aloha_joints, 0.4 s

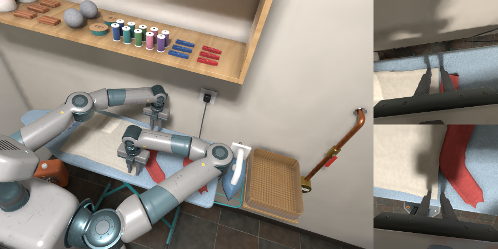R joints 98 44 -94 138 -85 85 -85, 413 -166 897, 0 4 -100, -1 -100 -4, 28. L joints 99 -18 -108 38 -70 86 -126, 692 -171 898, 1 4 -100, -1 -100 -4, 28. Torso joints 611. Base. Camera -109 -448 1844, 69 9 -72, 25 -96 11
[1.732, -0.317, -1.878, 0.671, -1.222, 1.497, -2.201, 0.22, 1.716, 0.763, -1.635, 2.410, -1.481, 1.481, -1.487, 0.22, 0.611, 0.000, 0.000, 0.000]

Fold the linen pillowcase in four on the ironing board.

[1.713, -0.319, -1.885, 0.666, -1.230, 1.483, -2.203, 0.22, 1.691, 0.765, -1.649, 2.411, -1.516, 1.474, -1.486, 0.22, 0.611, 0.000, 0.000, 0.000]
